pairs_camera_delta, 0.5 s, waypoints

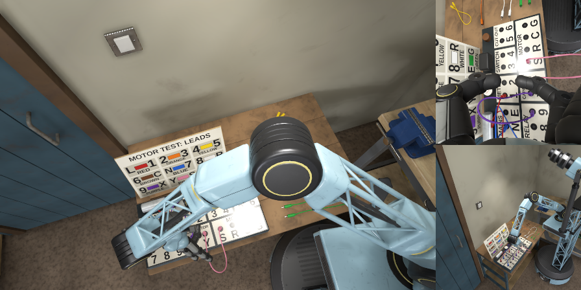R -70 257 922, 54 -2 84, 19 98 -10, 22, tips 0 -24 158, 30 125 157, 0 22 160, -30 123 159. Camera 1172, -6 -42 -91

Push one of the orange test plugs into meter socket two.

position x=+167 y=-100 z=-32 rotation rx=+11.1 ry=-7.1 rz=+26.6 grip=+1 thumb thumb_x=+0 thumb_y=+0 thumb_z=+0 index index_x=+0 index_y=+0 index_z=+0 middle middle_x=+0 middle_y=+0 middle_z=+0 ring ring_x=+0 ring_y=+2 ring_z=-2
